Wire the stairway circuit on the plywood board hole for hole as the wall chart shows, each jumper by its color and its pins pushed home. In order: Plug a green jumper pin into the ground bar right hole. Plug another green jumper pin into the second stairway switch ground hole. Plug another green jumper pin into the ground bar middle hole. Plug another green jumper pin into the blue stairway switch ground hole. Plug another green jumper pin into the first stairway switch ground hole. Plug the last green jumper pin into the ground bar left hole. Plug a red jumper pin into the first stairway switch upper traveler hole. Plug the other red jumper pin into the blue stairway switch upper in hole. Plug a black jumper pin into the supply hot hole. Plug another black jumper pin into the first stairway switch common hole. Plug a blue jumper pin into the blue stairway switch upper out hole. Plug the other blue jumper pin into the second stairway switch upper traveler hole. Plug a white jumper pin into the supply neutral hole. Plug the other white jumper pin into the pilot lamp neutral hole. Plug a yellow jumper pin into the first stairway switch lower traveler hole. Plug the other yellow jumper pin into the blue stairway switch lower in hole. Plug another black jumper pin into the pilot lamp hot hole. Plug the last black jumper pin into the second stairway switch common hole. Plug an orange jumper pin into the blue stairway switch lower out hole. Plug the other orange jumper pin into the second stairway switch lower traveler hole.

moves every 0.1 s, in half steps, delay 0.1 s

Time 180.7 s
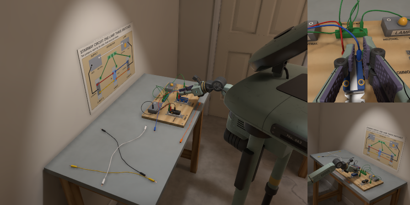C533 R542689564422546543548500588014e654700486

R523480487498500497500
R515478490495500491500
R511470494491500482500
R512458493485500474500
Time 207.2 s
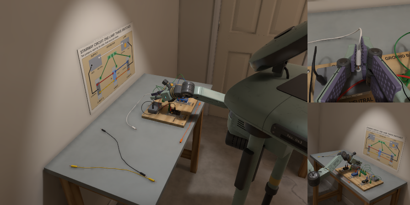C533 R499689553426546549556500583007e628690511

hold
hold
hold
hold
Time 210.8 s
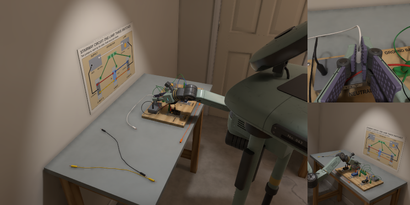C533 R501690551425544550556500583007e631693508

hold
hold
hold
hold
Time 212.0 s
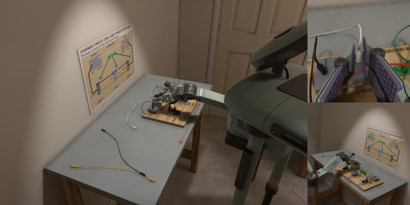C533 R502690551426546549556500583013e632691509

R519488488
R525484483500500500503
R523484484499500498500
R515484490496500495500
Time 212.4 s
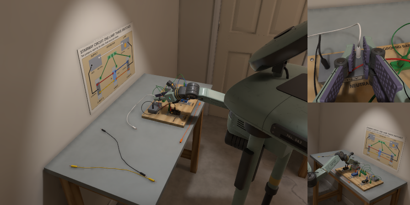C533 R506688548426546549556500583015e636690507

R509478493491500489500
R509468495489500483500
R509460495484500477500
R506454495481500472500
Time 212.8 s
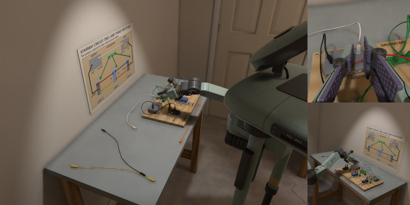C533 R508682547431556546556500583016e634677511

R500450490480500468500
R493448485480500468500
R481454472479502470500
R465458459481506472500
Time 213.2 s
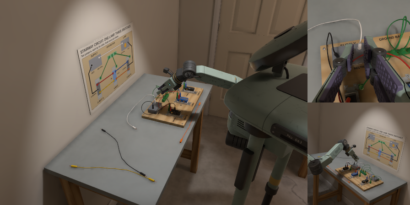C533 R508672544446576537556500583016e623656516

R449468441481508472500
R440482430482510474500
R435504427480510475500
R435522427480510475500
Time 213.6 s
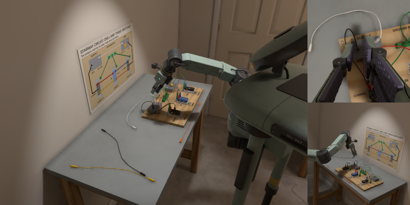C533 R497666531464589527561500579016e601640519

R436540428480510475500
R441554432480508475500
R442564433479508476500
R445568436480510478500
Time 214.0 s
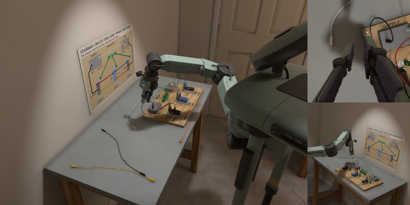C533 R484675516483597515566500575016e578638519

R451562444481510479500
R459554454482508484500
R470538465489504489500
R481526476492502493500
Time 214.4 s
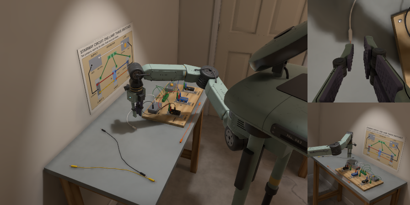C533 R474688505498600502571500571016e562642517

R491512489
hold
hold
R500498500500500500500
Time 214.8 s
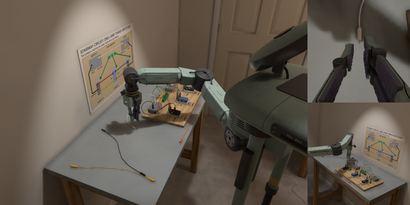C533 R472690503500600500571500570016e561643517

R498500501
R495508504
R493520508
R489534511
R485546517
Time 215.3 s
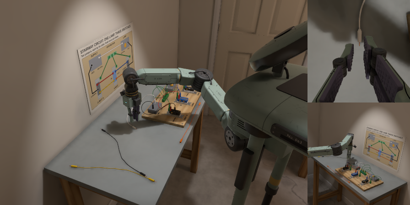C533 R471692504500600500571500570016e560645517

R485550517
R489544511
R494534505
R497526502
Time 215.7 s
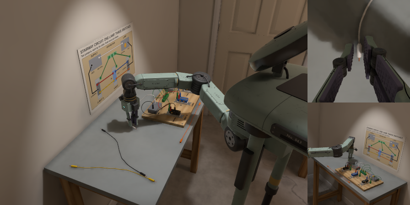C533 R469702507500600500571500570016e558650517

R498516501
R500510500
hold
hold
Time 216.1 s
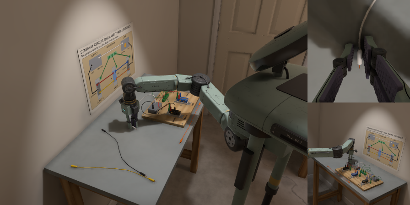C533 R468705507500600500571500570016e558650517

R502504499500500500492
R502504499500500500492
R500504500500500500492
R500504500500500500487
hold
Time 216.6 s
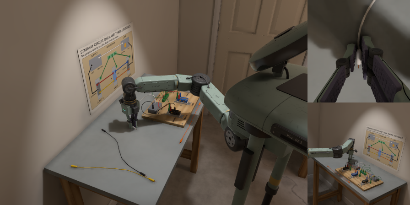C533 R468705507500600500571500570008e558650517

hold
hold
hold
R500500500
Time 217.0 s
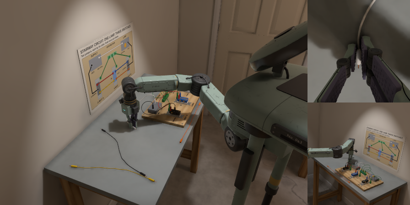C533 R468705507500600500571500570007e558650517

R500492500
R500480500
R500466500
R500456500
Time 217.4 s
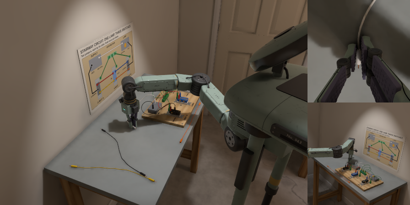C533 R468703507500600500571500570007e558649517

R500458500
R500470500
R500486500
hold
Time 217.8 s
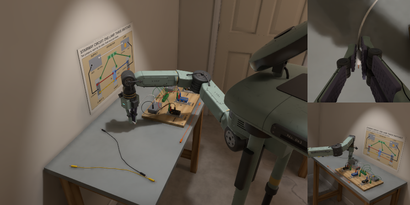C533 R468695507500600500571500570007e558645516

hold
R502488506501500502500
R504474512504500505500
R510452523506498508500
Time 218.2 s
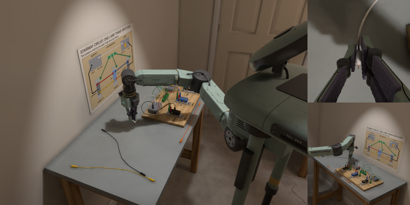C533 R469692509498600501571500570007e559644516

R513436533511498511500e531474504
R517422545514498514500
R523416555515498516500
R530420568517498515500
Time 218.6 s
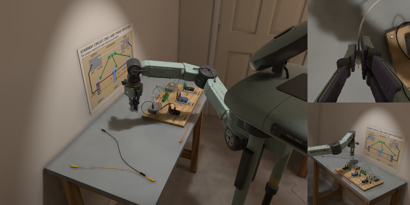C533 R473677518488599511570501572007e568637517

R532428576518498516500
R534436582516498518500
R538440587516498518500
R539440592516498518500
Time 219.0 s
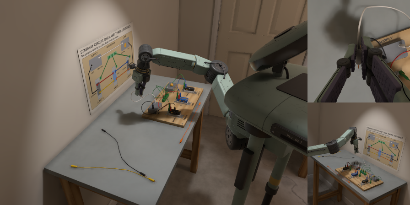C533 R480662535476595522569500573007e581633518

R538442590516498518500
R538450590516498518500
R540460593519498518500
R541478595516498518500
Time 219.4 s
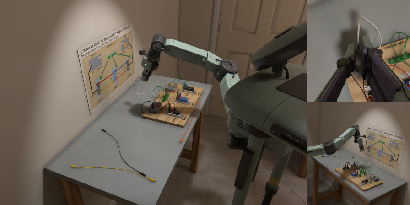C533 R488652554464588532567500574007e592633518

R542492599516498518500
R542510599518498519500e556550510
R542522599518498519500
R543528603518498519500
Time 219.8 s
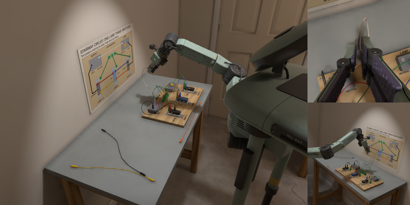C533 R497653574453578541566500575007e603642519

R544526605518498519500
R545528599515498519500
R545532592515498519500
R543542571518498519500
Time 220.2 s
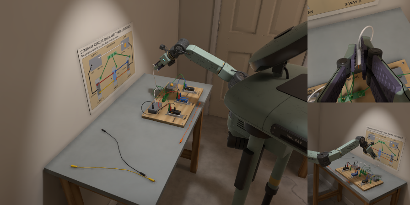C533 R506659595442566548565501576007e612654520

R548554551518498519500
R547568524515498519500
R545578503514496517500
R535576490511498514500
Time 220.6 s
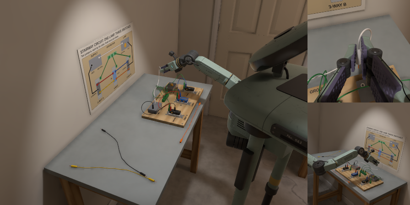C533 R515670602435553554564500577007e621666518

R527570489507498509500
R515554493504498505500
R508542497
R502524499
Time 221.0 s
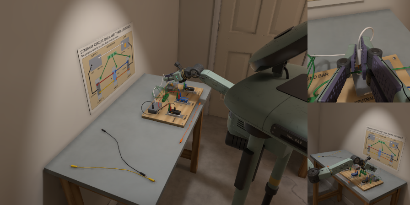C533 R520684600431546556563500578007e630682512

R500516500
hold
hold
hold
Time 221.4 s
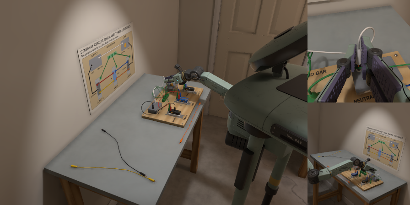C533 R520686600431547555562500578007e630683512

R503502498
R508504497
R506506498
R501506502
R498508501
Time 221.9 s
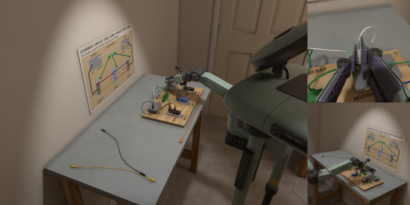C533 R521687600431547555562500578007e631684511

R498508501
R498506501
R498506501
hold
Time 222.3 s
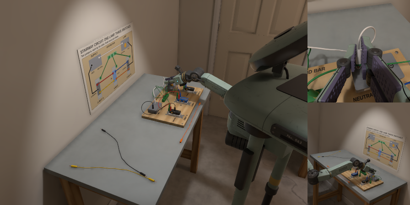C533 R521688600431547555562500578007e630685511

hold
hold
R502494499
R503488498
R502488499
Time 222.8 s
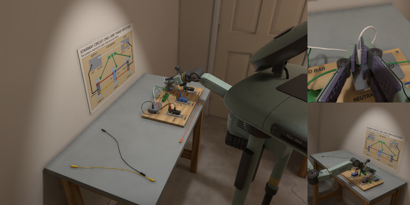C533 R521687600431547555563500578007e631684511

R497496500
R496504501
R497508502
R497508502
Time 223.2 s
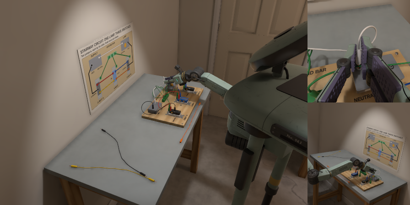C533 R521688600431547555563500578007e630684511

R498508501
hold
hold
hold
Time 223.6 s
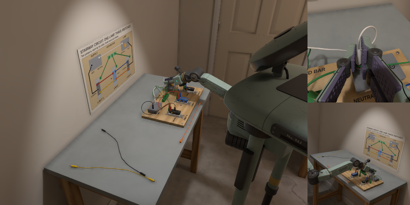C533 R520688600431546555562500578007e630685511

R502494499
R503488498
R508492497
R509500498
R506508501
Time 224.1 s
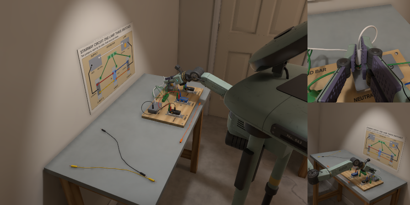C533 R521687599431547555563500578007e631685511

R501508502
R498508501
R498506501
hold
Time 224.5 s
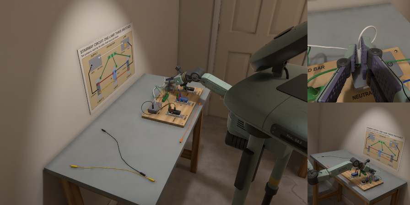C533 R522689600431547555562500578007e631685511

R500504500
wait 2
R500500500
R498494501
R496490501
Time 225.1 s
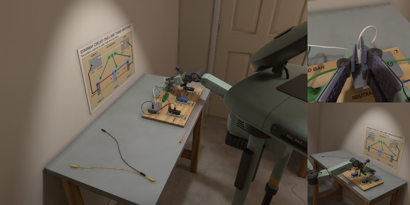C533 R522688600431547555562500578007e631685511

R494490502
R494494502
R494496502
R496496501501500502500
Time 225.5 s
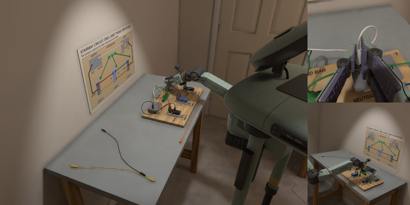C533 R520687600431547555563500578007e630684512

hold
hold
R499506498
R497512500
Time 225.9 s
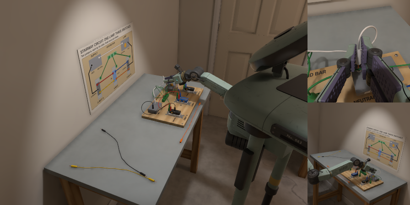C533 R520687600431546556563500578007e630684512

R496514501
R497510502
R498506501
R498506501
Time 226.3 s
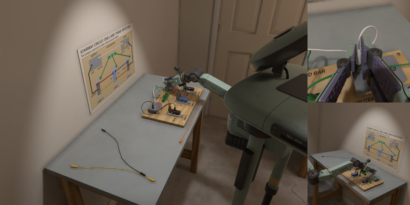C533 R519688600431546556562500578007e629685512

hold
hold
R502500499
R503494498
R504494499
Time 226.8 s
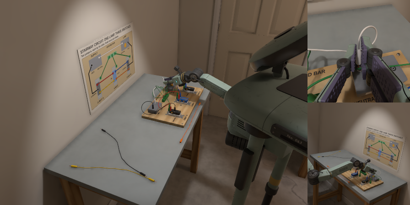C533 R520689600431546556563500578007e630685511

R504498502
R502504503
R498508501
R497508500
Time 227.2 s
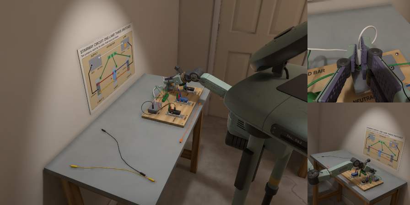C533 R520688601431546556562500578007e630685511

R498506501
R500506500
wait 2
R502500499
R502494496
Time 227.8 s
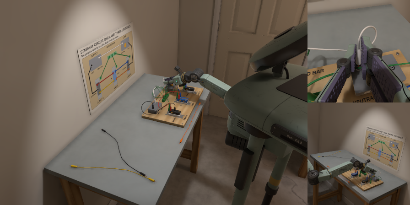C533 R520689601431545556562500578007e630686511

R500492497
R499494496
R497502500
R496508501
